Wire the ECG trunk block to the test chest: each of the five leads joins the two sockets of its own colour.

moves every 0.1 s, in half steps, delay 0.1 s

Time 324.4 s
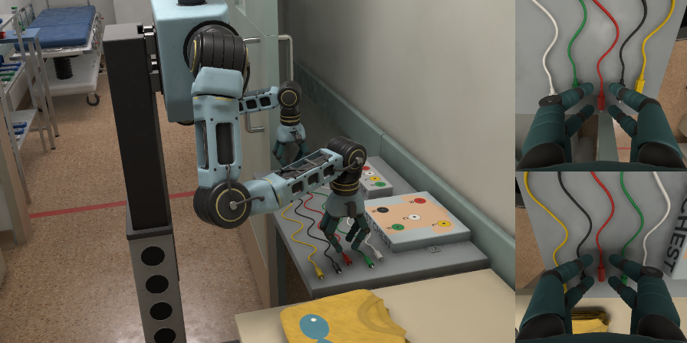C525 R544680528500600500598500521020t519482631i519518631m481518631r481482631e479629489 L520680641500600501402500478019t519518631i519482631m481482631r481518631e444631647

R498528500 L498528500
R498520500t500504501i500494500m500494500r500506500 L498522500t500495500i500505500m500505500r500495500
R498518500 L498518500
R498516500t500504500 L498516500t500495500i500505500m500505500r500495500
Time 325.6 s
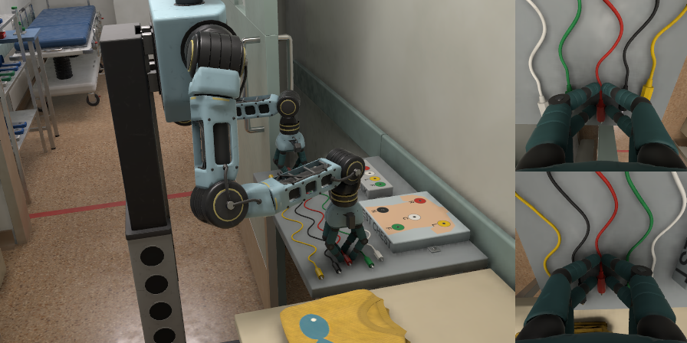C525 R544685528501600500598499520000t519492632i519508632m481514632r481487631e479629490 L519685641501600500402501478000t519508631i519491631m481486631r481514631e444631647

Rt500505499i500497499 Lt500494500
Rt500508496i500488494m500489496r500511496 Lt500496498i500507497m500506498r500495499
Rt500514493i500479489m500480491r500520491 Lt500489495i500516492m500516494r500485495
Rt500518490i500472484m500474487r500526487 Lt500483491i500525486m500524489r500477490
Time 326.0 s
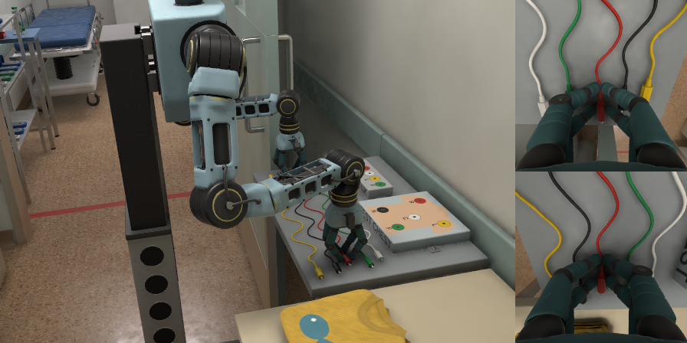C525 R544685528501600501598499520000t519493632i519509632m481513631r481487631e479629490 L519685641501600499402501478000t518507632i519491632m481487631r481513631e444631647

Rm500475487 Lt500482491i500527485m500525488r500476488
Lm500524488
R502514500
R504504501502504498500 L504504501498496498500
R505490503506510493500 L504492501495492493500
R509472506512516484500 L506478499489484483500
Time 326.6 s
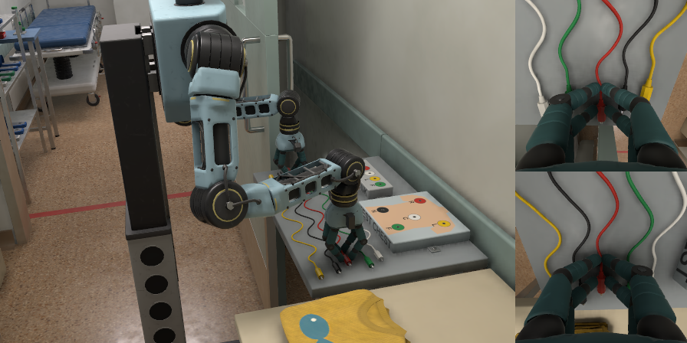C525 R544685528501600501598499520000t519493631i519508632m481512631r481488631e478629490 L519685641501600499402501478000t518507632i519492632m481489631r481512631e443631647

R511458508517522477500 L506464499487480477500
R510452512522526472500 L504458499483476472500
R511454515524528472500 L507458497482476470500
R516456520525526470500 L509462498482476470500
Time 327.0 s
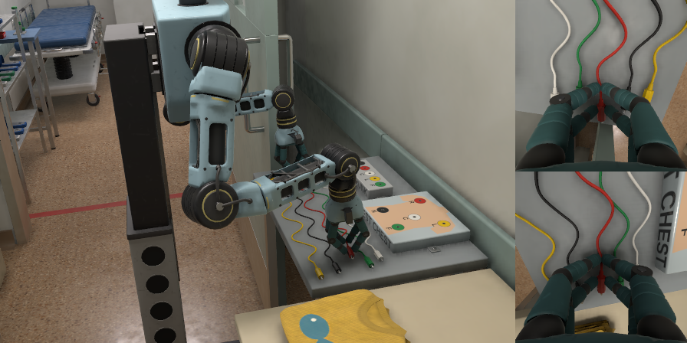C525 R547680530513599510599486507000t519493631i519508632m481512631r481488631e472628489 L521680640513599492406510467000t518507632i519492632m481489631r481512631e437630645

R523458525525524470500 L515464497482478470500
R528462530527524471500 L517466495482478470500
R530464531527522471500 L517466495480478469500
R531466535529522471500 L520468494480480469500
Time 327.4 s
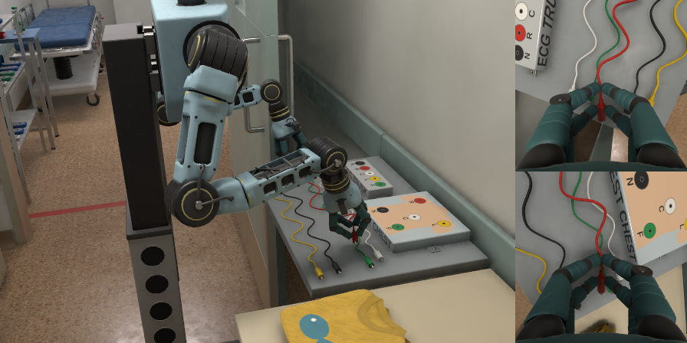C525 R551672535532592521595470488000t519493631i519508632m481512631r481488631e464628492 L524673640533593484415522452000t518507632i519492632m481489631r481512631e430628640

R533466538529520471500 L522468492480480467500
R538470541530520472500 L524472491480480467500
R542472544532518472500 L526472491480480467500
R543476546534518472500 L530474492480482467500
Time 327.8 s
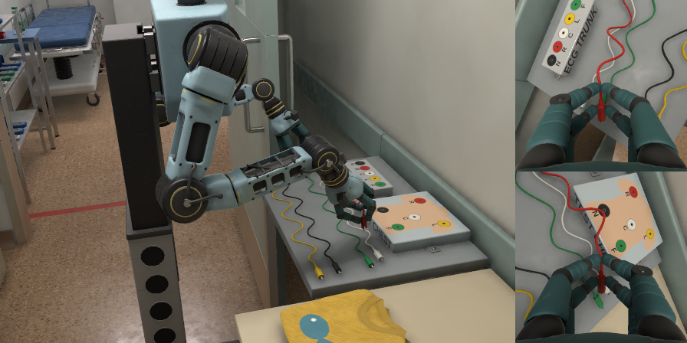C525 R558666542551580531586458470000t519493631i519508632m481512631r481488631e459628497 L528668638553582479427531439000t518507632i519492632m481489631r481512631e425626634

R545478548534516474500 L534476493478484467500
R547480549536516475500 L536478493478484467500
R549484551536514477500 L538478494476486466500
R549486551537514477500 L542480495476488468500
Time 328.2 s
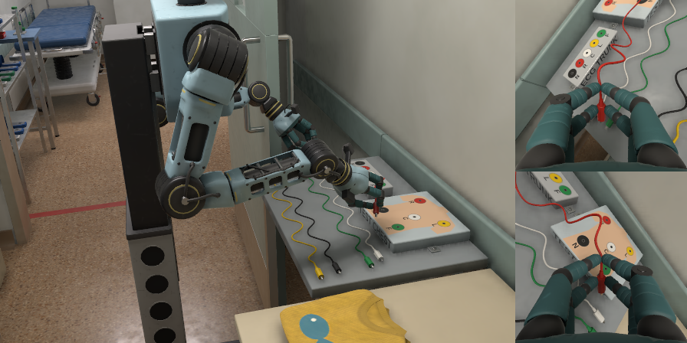C525 R566661550566564540574453452000t519493631i519508632m481512631r481488631e457629504 L535663637570567475441535427000t518507632i519492632m481489631r481512631e423625629

R549490551539512480500 L546484495474490468500
R551492550541512480500 L550486496474490468500
R551496550543512482500 L552490497472492470500e527514499
R551498550542510484500 L554492497471494471500
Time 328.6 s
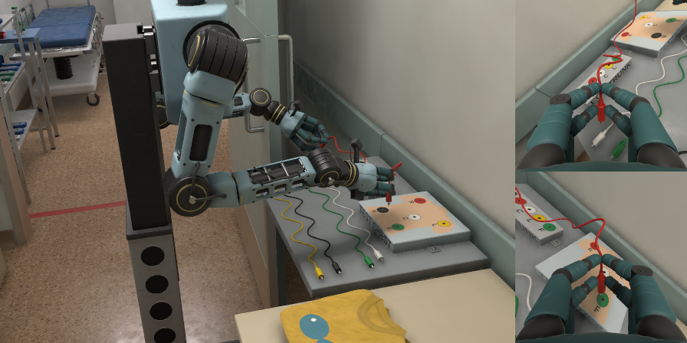C525 R575658559576544547564458436000t519493631i519508632m481512631r481488631e461631510 L543659636583548472453533418000t518507632i519492632m481489631r481512631e425627628

R549502547542510486500 L555496499471496473500
R548504545543510489500 L555500501468498475500
R547508540543510489500 L557502502466500477500
R546512536543512491500 L557506502466500478500
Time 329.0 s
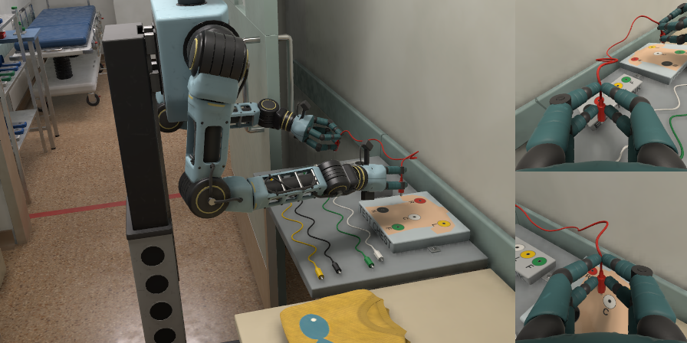C525 R585658568583524551556471422000t519493631i519508632m481512631r481488631e470633510 L554658635590527467460525412000t518507632i519492632m481489631r481512631e433630629

R542516531542512493500 L559510502463502480500
R541518527542512495500 L557516502463502484500
R538520524538510496500 L553518499462502486500
R536520522525506497500 L548522496473500490500
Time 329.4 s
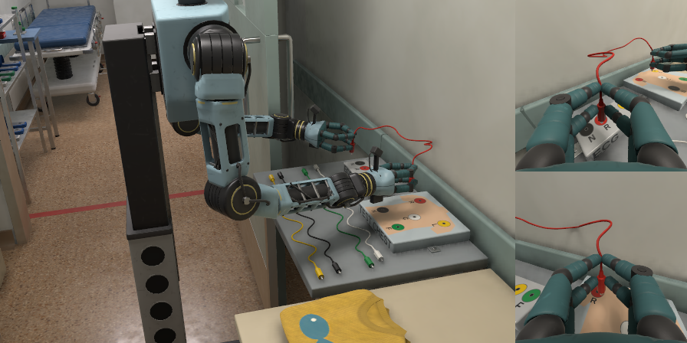C525 R593660575587506548549491413000t519493631i519508632m481512631r481489631e485633506 L564659636592508462462509408000t518507632i519492632m481489631r481512631e446633629

R532520521 L541522490
R521514515 L526516491
hold
hold
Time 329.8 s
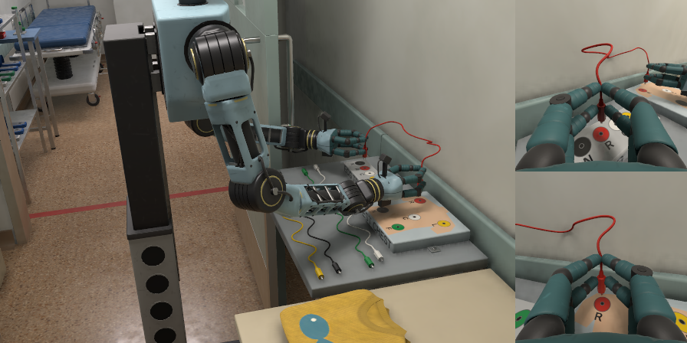C525 R599663578589500546546500411000t518493631i519508632m481512631r481489631e496632509 L572663635592499462462500408000t518507632i519492632m481489631r481512631e457634628

hold
hold
hold
R500510500498500500500 L496510499504500501500
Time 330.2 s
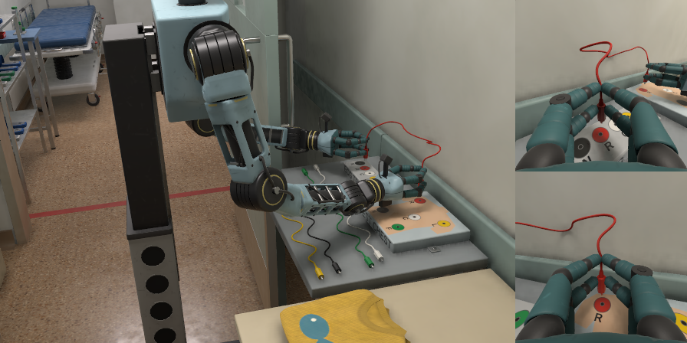C525 R600664579589500546546500411000t518493631i519508632m481512631r481489631e497632509 L573663635592500462462500408000t518507632i519492632m481489631r481512631e457634628

R500518498498500502500 L494520501506500499500
R498524500 L494528501506500499500
R498526500 L498526500
R498522500 L498522498
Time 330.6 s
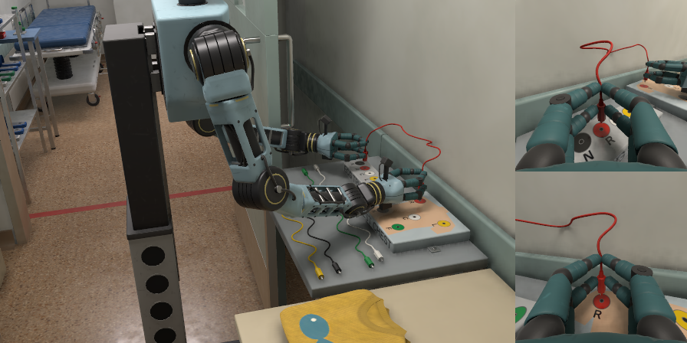C525 R600666578589501546546499411000t518493631i519508632m481512631r481489631e498632510 L572666635592500462462503408000t518507632i519492632m481489631r481512631e458634628

R498516500 L498518500
R498512500 L498514500
R498510500 L498512500
R498508500
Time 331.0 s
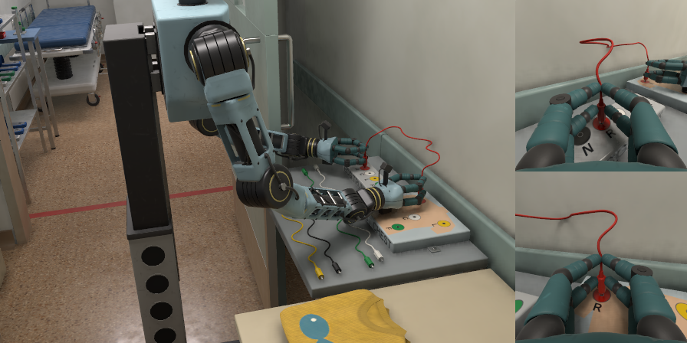C525 R600670578589501546546499411000t518493631i519508632m481512631r481489631e500631511 L572670635592500462462503408000t518507632i519492632m481489631r481512631e460634628

L498506500
hold
hold
R498508500 L500508500
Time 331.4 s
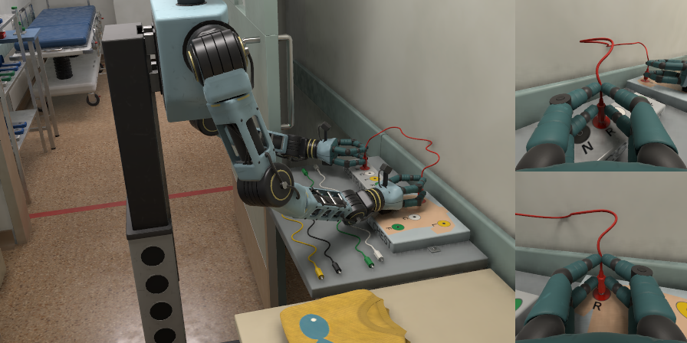C525 R600670578589501546546499411000t518493631i519508632m481512631r481489631e501631511 L572671635592500462462503408000t518507632i519492632m481489631r481512631e461634628

R498512500t500525485i500463475m500466478r500534478 L500512500t500475485i500535475m500533479r500467479
R498518500t500529481i500459468m500461472r500539472 L500516500t500471480i500540468m500538472r500462472
R500520500i500458467m500460471r500539471 L500520500i500541467
R502522500 L500522500t500471480m500538471r500462472
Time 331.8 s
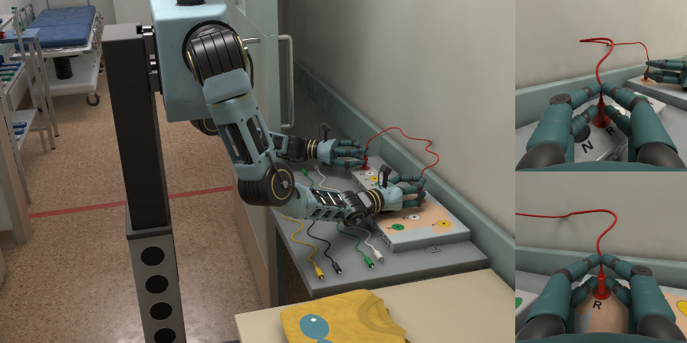C525 R600671578589500546546499411000t518493631i519507632m481512631r481489631e501631512 L572671635592500462462503408000t518507631i519492631m481489631r481512631e462634628

R502524500 L502520500
L502518500t500473482
Rm500460470
hold
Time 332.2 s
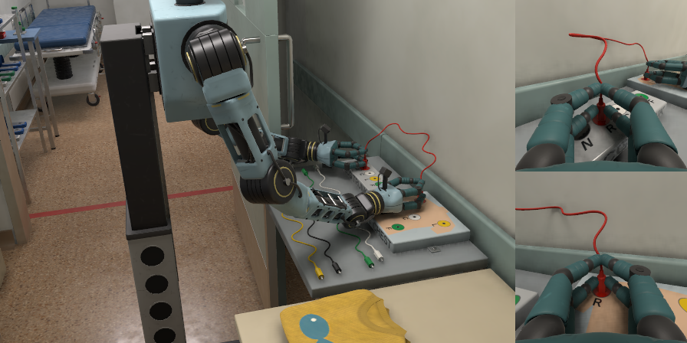C525 R600672578589499546546499411000t518495630i519505631m481512631r481489631e503630513 L572673635592499462462504408000t518504630i519494631m481489631r481511630e463634629

hold
R502510500t500524484i500465472m500463474r500536474 L502510500t500477485i500535473m500535475r500465476
R502506500t500510493i500481487m500478488r500521488 L502506500t500490494i500519488m500521489r500480489
R502504500t500493499i500504498m500498498r500501498 L502504500t500507499i500496498m500501498r500499498
R500502500t500487501i500513500m500506500r500493500 L500502500t500513501i500488501m500493501r500507501
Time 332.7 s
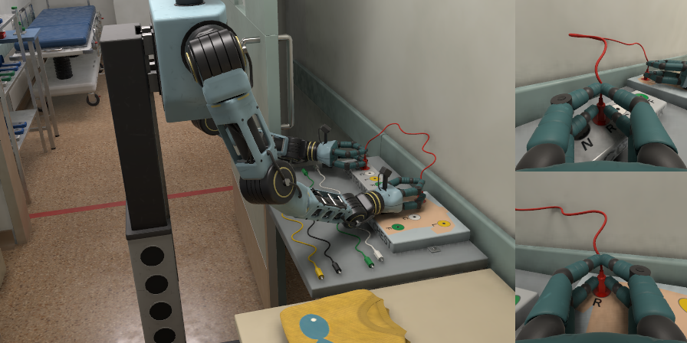C525 R600672578589500546546499411000t518495630i519505631m481512631r481489631e502631512 L572672635592500462462504408000t518505630i519494631m481489631r481511630e462634628

R496500497t500486501i500515501m500507500r500492500 L498500502t500515502i500486501m500492501r500507501
R491496494t500487502i500512502m500506500r500492501 L491496502t500510502m500492501r500507501
R478488487t500490501i500505501m500503500r500496501 L472488504t500504500i500495500m500496500r500503500
R463482482498500498500r500499500 L452482506502502500500t500499500i500499500m500499500
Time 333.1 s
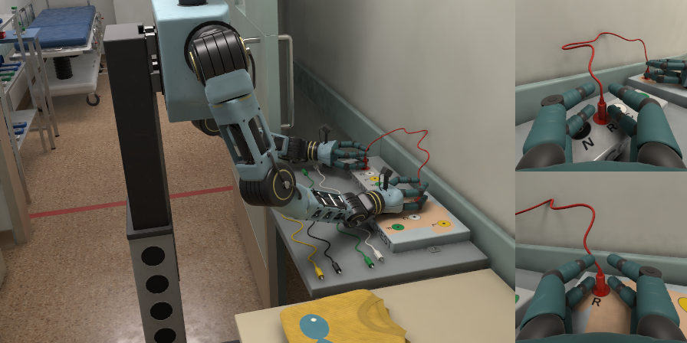C525 R600673578589501546546500411018t519483630i519517631m481518631r481482631e501631511 L572673635592501462462503408019t518519631i519483631m481482631r481518631e461634628

R447476468492498498500t500501500m500499500r500501500 L437480499514502501500t500499500m500501500r500499500
R437474458484496501500t500504500 L431480489526502503500
R432474453471494500500t500505500 L431484479536502505500
R431476451463490500500 L432488475537502508500
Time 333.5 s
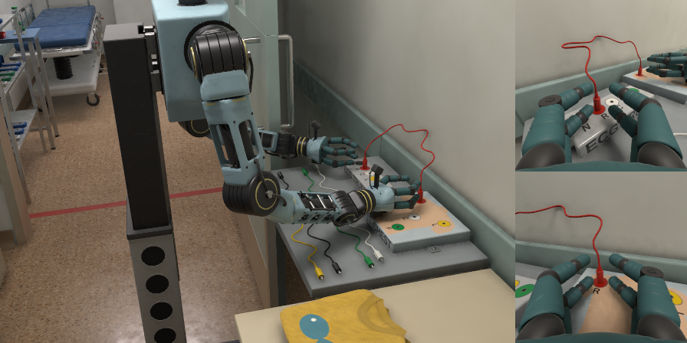C525 R592669573588504547547495412023t518479631i519519631m481518631r481481631e491632504 L563670635592505461461509408020t518518631i519481631m481481631r481519631e450634627

R433478449457490501500 L434492474536504512500
R435482450454490503500 L434494476536504514500
R437486450454490503500 L435496478536504516500
R437488450454492503500 L439498481535502518500
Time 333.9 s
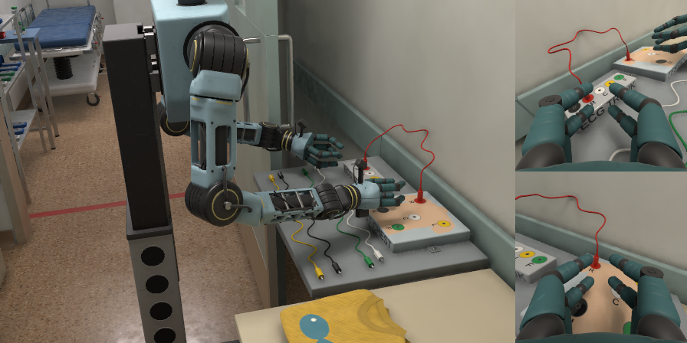C525 R580666565585517550552475419020t518482631i519519631m481518631r481482631e472631499 L551669631590521463458527413020t518518631i519482631m481482631r481518631e435630624

R439490448456492505500 L444498486533504519500
R439494448456494507500 L449498489529504518500
R441496449455494509500 L454500494526506520500
R443498449455494509500 L458502497526506522500
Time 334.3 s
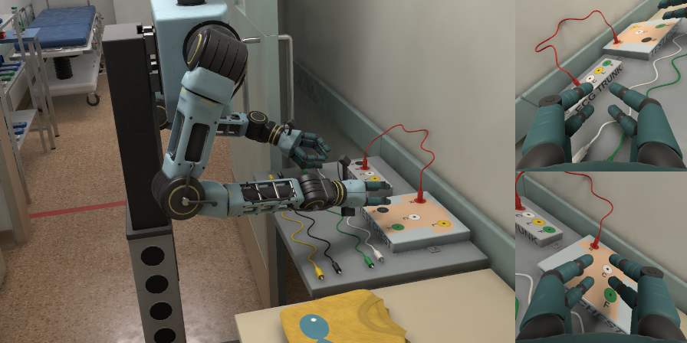C525 R569664555582534547558456432020t518482631i519518631m481518631r481482631e455628502 L540668628586538467452539421020t518518631i519482631m481482631r481518631e423625624

R443498449455494511500 L459504500525506526500
R445500450454496513500 L459504502525508528500
R445502450456496515500 L459504502524508530500
R447504452458496516500 L462504504524510530500
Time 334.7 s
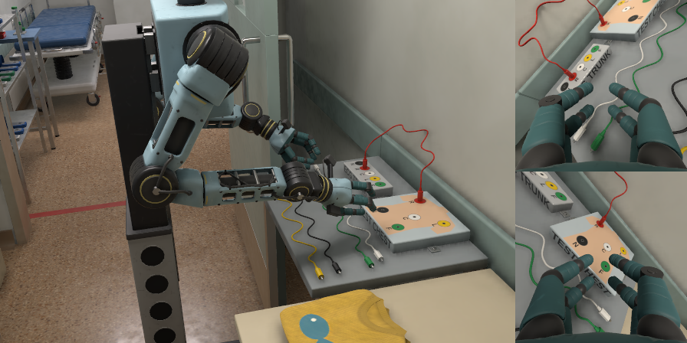C525 R558664546577551538564442449020t518482631i519518631m481518631r481482631e443622506 L532669628578555471443543430020t518518631i519482631m481482631r481518631e418622622

R449506452457496518500 L464506507522510531500
R449506452459496520500 L466506507522512531500
R451508453460494524500 L468506506522512531500
R452510455462494527500 L468506506522514531500
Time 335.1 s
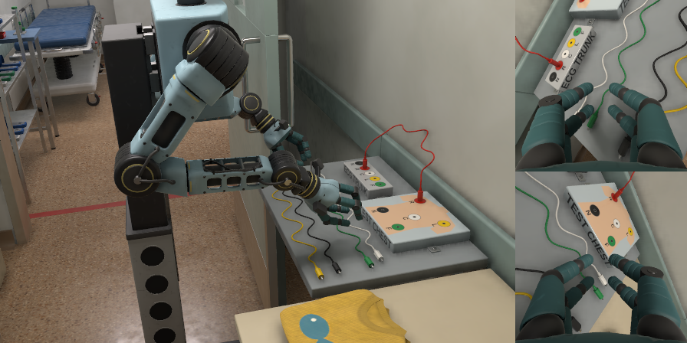C525 R548665536570567525571438467020t518482631i519518631m481518631r481482631e436617508 L525671629564573476431541440020t518518631i519482631m481482631r481518631e418621620

R454512456465494529500 L471506504520514533500
R456512456469492532500 L471506504520516533500
R460512459472490535500 L473506502518516532500
R463514462476488538500 L473506501518516532500
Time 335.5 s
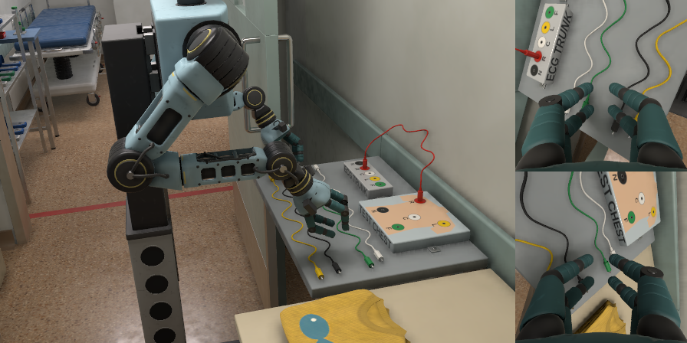C525 R539667528556582511582446483020t518482631i519518631m481518631r481482631e434615508 L519672630547586481419534452020t518518631i519482631m481482631r481518631e419623622

R468516467480486539500 L473506501518516532500
R474516470483484541500 L473506501518518532500
R479518475487480542500 L476506499518518532500
R482518480489478541500 L476506499518520532500
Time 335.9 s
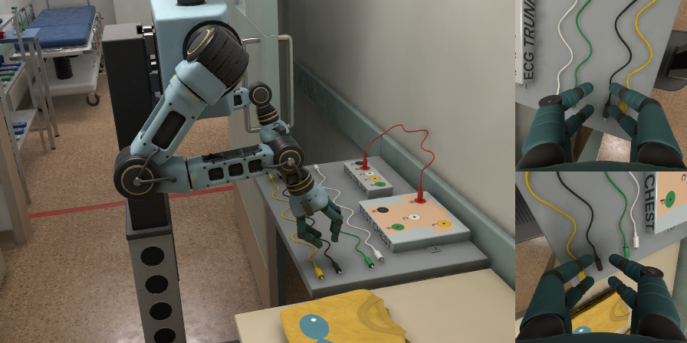C525 R532670520535594502594465497020t518482631i519518631m481518631r481482631e438618504 L514673630528595488409522463020t518518631i519482631m481482631r481518631e424626626

R485518483494476540500 L476506497518520532500
R488516487494476538500 L474508497516520530500
R492518490497478532500 L473506494513514523500
R495518495499482524500 L471506494509510516500
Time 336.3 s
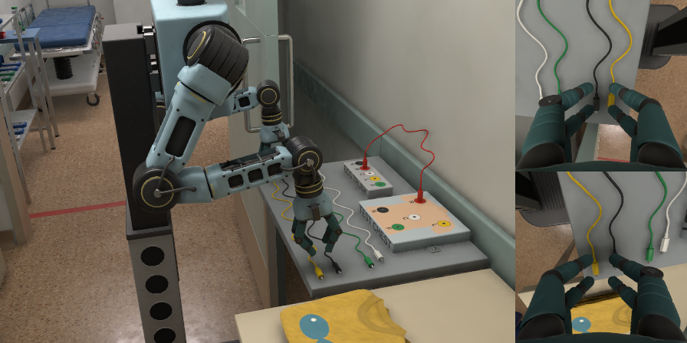C525 R528673517511599500599489512020t518482631i519518631m481518631r481482631e448624499 L509674630508600496403507476020t518518631i519482631m481482631r481518631e429628630

R496512497499490514500 L478504495504506509500
R498506500
L496500501
hold
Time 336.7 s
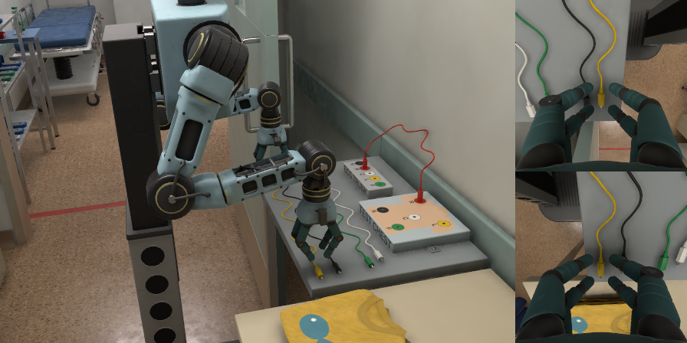C525 R527675516500600500598500520020t518482631i519518631m481518631r481482631e454626497 L505675629500600500402500481020t518518631i519482631m481482631r481518631e429628631

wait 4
R500500502 L500500500
hold
hold
L500500500
hold
hold
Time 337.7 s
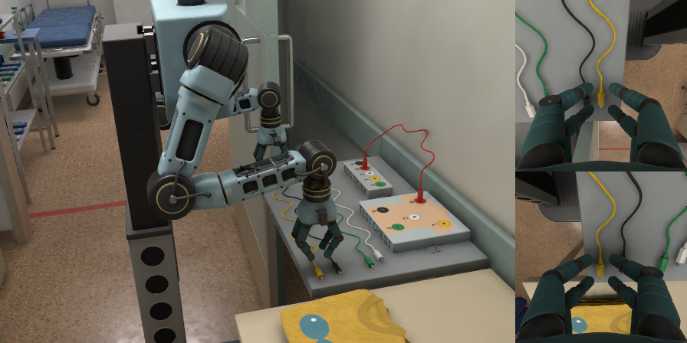C525 R528675516500600500598500520020t518482631i519518631m481518631r481482631e454626497 L505675629500600500402500481020t518518631i519482631m481482631r481518631e429629631

R500522502500502500500 L498522500
R498542502500504500500 L498544500
R498548502500504500500 L498550500
R498538502 L498540500
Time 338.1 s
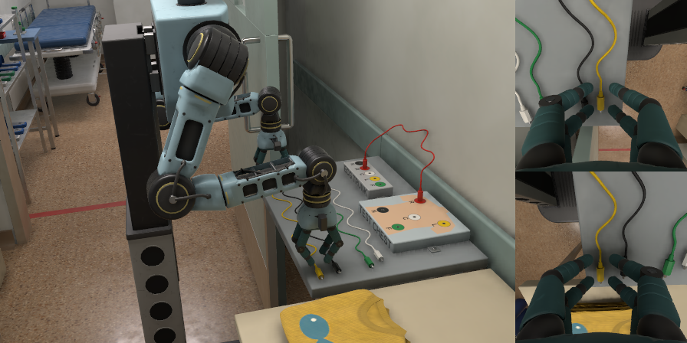C525 R528680516500600500598500519020t518482631i519518631m481518631r481482631e454626498 L505680629500600500402500481020t518518631i519482631m481482631r481518631e429628631

R500528502 L498528500
R498522502t500505500i500495500m500495500r500505500 L498522500t500494500i500505500m500506500r500495500
R500518500 L500518500
R498514500t500505500i500495500r500505500 L500514500i500505500r500495500
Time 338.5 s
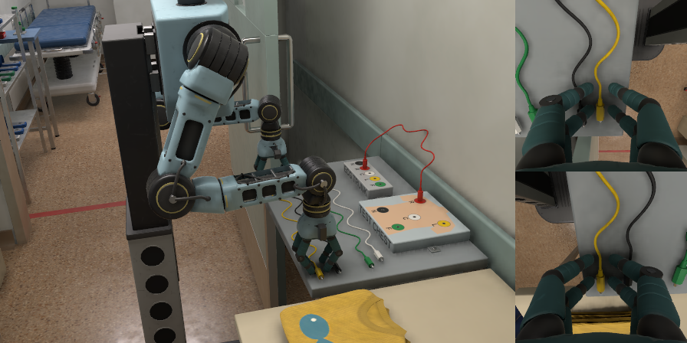C525 R527685516500600500598500518016t518484631i519517631m481516631r481483631e454626498 L505685629500600500402500481016t518516631i519483631m481484631r481516631e429628631

R500512500t500505500i500495500m500495500r500505500 L500514500t500494500i500505500m500506500r500495500
Rt500505500i500495500m500495500r500505500 Li500505500r500495500
R502514500t500505500i500495500m500501500r500499500 L502516502t500495500i500505500m500501500r500498500
Rt500505500i500495500m500500499r500499500 Lt500495500i500505500r500500499
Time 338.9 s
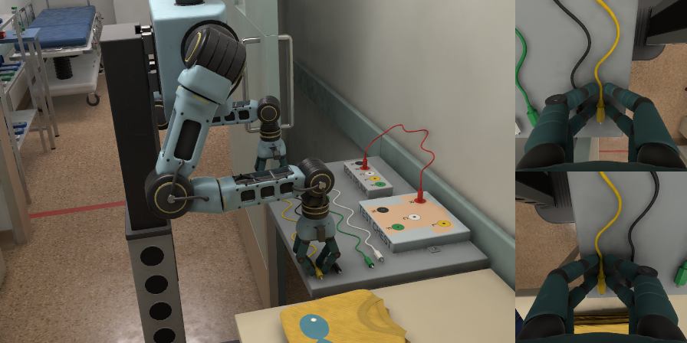C525 R527685516500600500598500518006t518490631i519512631m481514631r481487631e454626498 L505685629501600501402501481004t518510631i519489631m481486632r481513631e429628631

Rt500505500i500495500 Lt500495500i500505500
Rt500505500i500495500 Lt500495500i500505500
Rt500505500i500495500m500501500 Lt500495500i500506500
Rt500505500i500494500 Lt500494499r500501500
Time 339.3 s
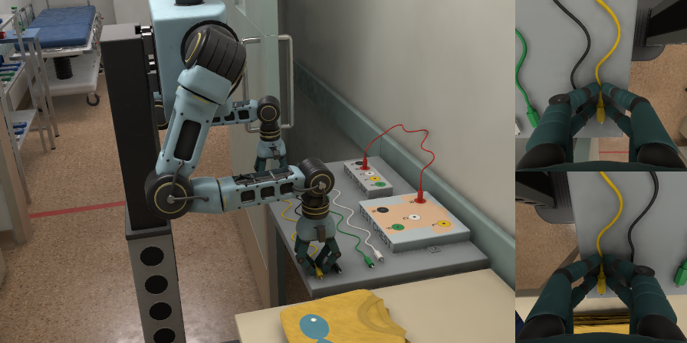C525 R527685516501600501598499518000t518493631i519510631m481515631r481486631e454626498 L505685629501600500402501482000t518507632i519491632m481485632r481514631e429628631

Rt500506499 Lt500493499i500507499
Rt500504498i500494497m500496499r500505498 Lt500494497i500509496m500507497r500495498
Rt500511494i500484492m500486495r500514494 Lt500488494i500518491m500517493r500485494
Rt500516491i500476487m500478490r500522490 Lt500482490i500526485m500524488r500477489
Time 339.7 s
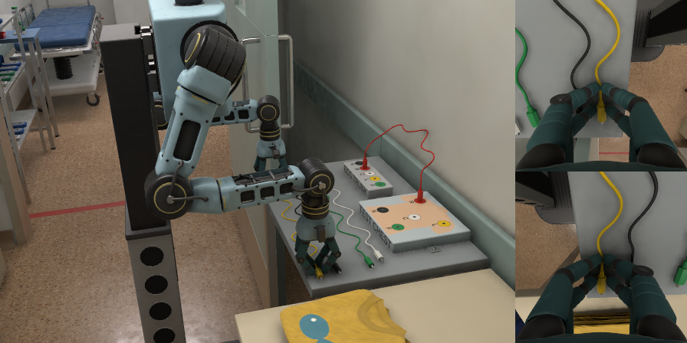C525 R527685516501600501598499518000t518494632i519510632m481514631r481487631e454626498 L505685629501600499402501481000t518507632i519491632m481487631r481514630e429628631

Rt500518490i500473485m500477488r500523488 Lt500481490i500527485m500524488r500477489
R502512500t500518491m500478489 L502514500
R502502500503502496500r500522489 L502504500501496496500
R504490501508504491500 L504490501498490491500
R508476502515508485500 L508476500494484480500
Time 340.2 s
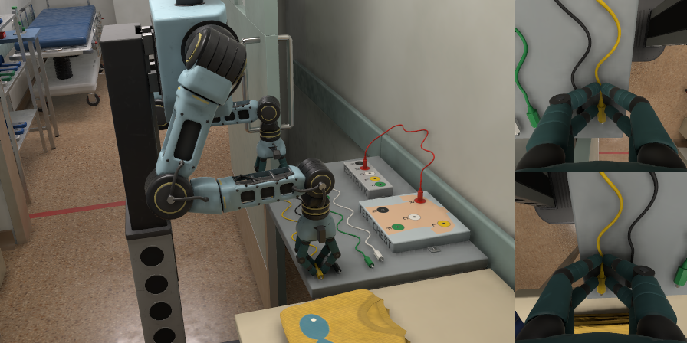C525 R527685516501600501598499518000t518494631i519510631m481512630r481489630e453626498 L505685629502600499402501481000t518506631i519492632m481489630r481513630e428628631

R510464502523510478500 L511464498492480472500
R512458502530510476500 L511458498491476465500
R514460503532510474500 L513458497489476463500
R522460505532510474500 L518460494487476463500
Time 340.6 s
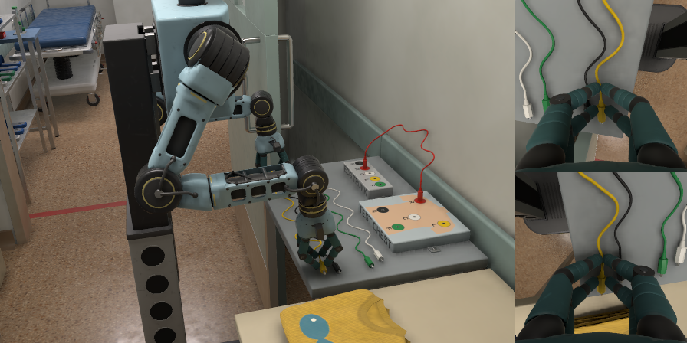C525 R529680517512598514598486512000t518494631i519510631m481512630r481489630e447623498 L507680629517599496406515469000t518506631i519492632m481489630r481512630e422625628

R527464506532510474500 L524464493487478463500
R533466507534510476500 L530466492485478462500
R537466510536508477500 L532466492486478460500
R543466511536508477500 L537468491486480460500
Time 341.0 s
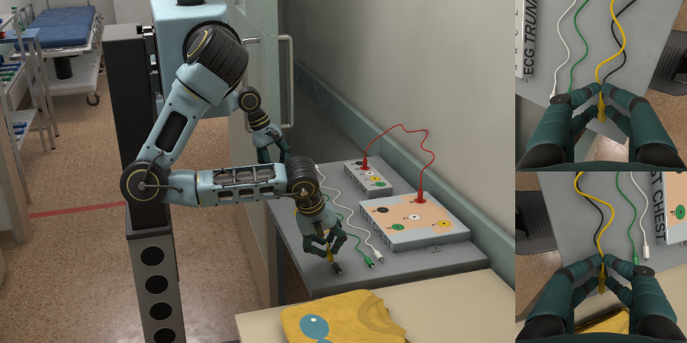C525 R534673518528590532595470501000t518495631i519510631m481512630r481489630e442620500 L511673627539592492417532455000t518506631i519492632m481489630r481512630e414619624

R546468514537508479500e511512515 L539468488484480462500
R554470515537508481500 L544470487482482461500
R557472518538508484500 L548472488482482461500
R563474521538508484500 L554474487479484463500
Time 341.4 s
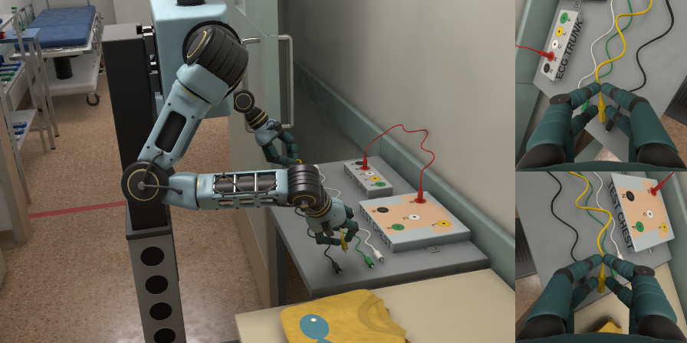C525 R542667521541577549591459488000t518495631i519510631m481512630r481489630e444622501 L519667625561579490432545442000t518506631i519492632m481489630r481512630e411616620

R567476522540510486500 L556476485477484463500
R572478525539510488500 L561478484475486464500
R576478526541510490500 L563482485475486464500
R578482529540510492500 L566484485472486466500
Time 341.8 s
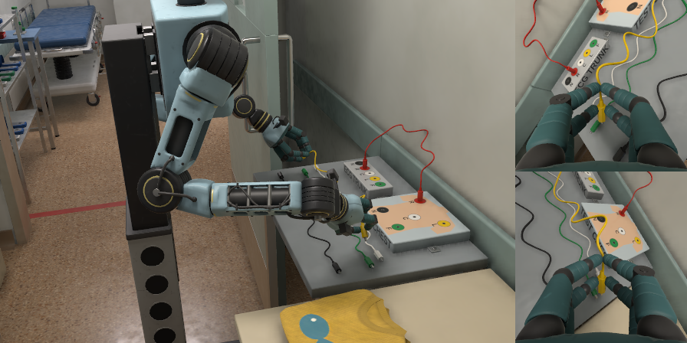C525 R554662525550559563586456473000t518495631i519510631m481512630r481489630e452627503 L529662622578561487450550429000t518506631i519492632m481489630r481512630e412616619

R580484529540510494500 L568486486472488468500
R581488531540512496500 L570488486470488469500
R583490532541514498500 L573492485468488469500
R583494534541514500500e571516540 L574494487465488470500
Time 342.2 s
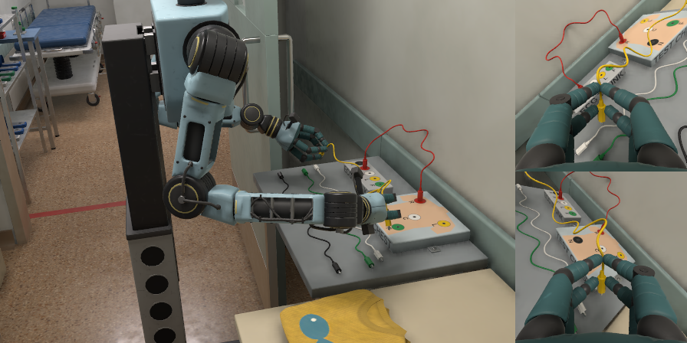C525 R569659531556540573582462457000t518495631i519510631m481512630r481489630e464631507 L542659620590542486466545418000t518506631i519492632m481489630r481512630e418622622

R582498536538514502500 L574498487465488472500
R582500536538516502500 L572502489465488474500
R580504535538518504500 L570506490464488476500
R577508535538518504500 L567510492464488478500
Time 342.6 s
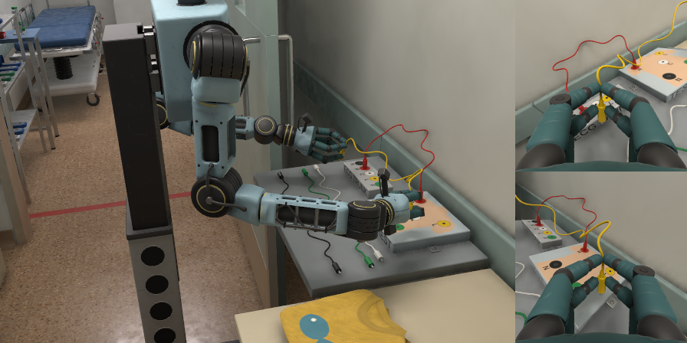C525 R584658537562521575578475443000t518495631i519510631m481512630r481489630e477634513 L555658617597522486480531407000t518506631i519492632m481489630r481512630e428628629

R572512536536518503500 L565512493463488480500
R568518537536518505500 L560516496463486480500
R562522536532518505500 L556518497465486482500
R551524531522514505500 L552522497476490489500
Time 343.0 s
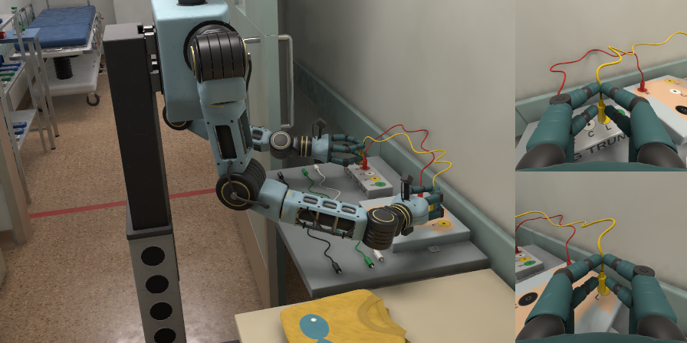C525 R598659543570505571572492431000t518495631i519510631m481512630r481489630e489633520 L568660616599506491491510401000t518506631i519492632m481489630r481512630e443632639

R537522526 L546522495
R521514519 L529514496
L513506499500500500500
R500502502
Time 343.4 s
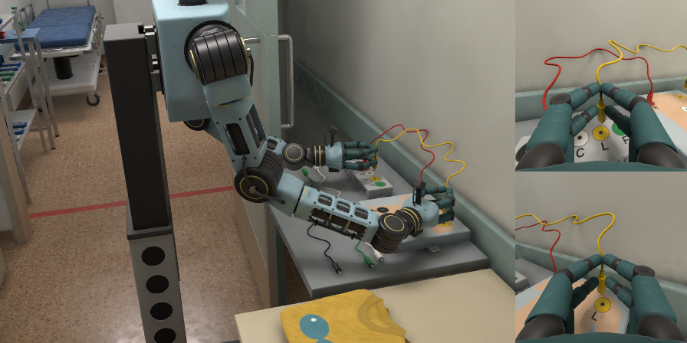C525 R607663548574500567567500426000t518495631i519510631m481512630r481489630e497631524 L576663616600500496496500400000t518506631i519492632m481489630r481512630e455633640

hold
hold
R498498500
hold
